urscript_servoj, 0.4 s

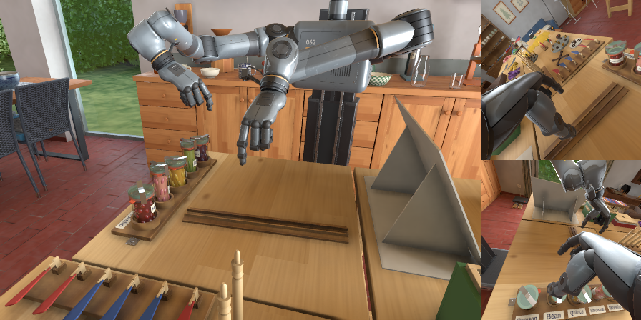R joints 60 62 -36 74 116 -100 -40, 574 -280 236, -36 3 -93, 24 97 -6, 43, tips 17 6 123, 27 86 125, 6 44 75, -13 40 66. L joints 95 29 -93 73 66 -60 76, 723 -30 189, 0 0 -100, -100 -1 0, 51, tips 17 0 123, 28 -92 125, 6 -44 75, -13 -40 67. Torso joints 660. Base. Camera 1310 216 458, -82 -40 -41, -43 90 0
servoj([1.0416, 1.0752, -0.6324, 1.2862, 2.0178, -1.7425, -0.7028]) # right
rq_move(141) # right
set_thumb([0.017, 0.006, 0.123]) # right
set_index([0.027, 0.086, 0.125]) # right
set_middle([0.006, 0.044, 0.075]) # right
set_ring([-0.013, 0.040, 0.066]) # right
servoj([1.6526, 0.5103, -1.6306, 1.2765, 1.1558, -1.0388, 1.3225]) # left
rq_move(119) # left
set_thumb([0.017, 0.000, 0.123]) # left
set_index([0.028, -0.092, 0.125]) # left
set_middle([0.006, -0.044, 0.075]) # left
set_ring([-0.013, -0.040, 0.067]) # left
set_torso([0.660])
set_base([0.000, 0.000, 0.0000])

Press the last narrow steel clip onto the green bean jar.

servoj([1.0348, 1.0871, -0.6231, 1.3166, 2.0329, -1.7407, -0.6784]) # right
rq_move(143) # right
set_middle([0.006, 0.043, 0.074]) # right
servoj([1.6530, 0.5108, -1.6310, 1.2780, 1.1547, -1.0392, 1.3240]) # left
rq_move(117) # left
set_index([0.028, -0.093, 0.125]) # left
